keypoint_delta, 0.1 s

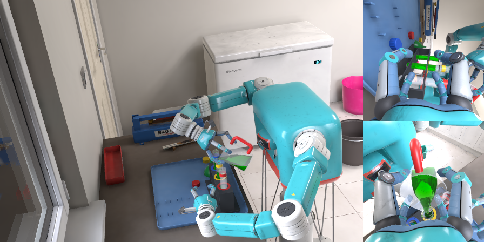R 81 901 1416, 82 48 -32, -58 71 -40, 73, tips 0 -42 123, 43 0 123, 0 44 123, -45 0 123. L -32 1030 1332, -5 17 98, -71 -70 9, 59, tips 0 36 124, 37 0 123, 0 -37 123, -37 0 123. Base. Camera 1134, -5 47 88, 99 11 0

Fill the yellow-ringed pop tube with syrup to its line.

R512491495482542499486512516t500521495i470500492m500470492r530500492 L500500500504503500497497500t500500500i500500500m500500500r500500500 B500500500
